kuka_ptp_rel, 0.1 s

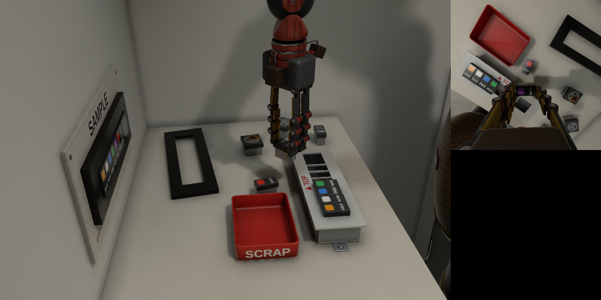R joints -21 13 35 100 0 30 -42, 501 187 118, 1 1 -100, 89 -45 1, 46. Torso joints 263. Camera 301 942 544, 35 -79 -50, -92 -38 -5

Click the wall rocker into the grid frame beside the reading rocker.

PTP_REL {A1 -0.16, A2 -0.59, A3 0.34, A4 0.76, A5 0.57, A6 -0.67, A7 8.08}
GRIP(32.0)
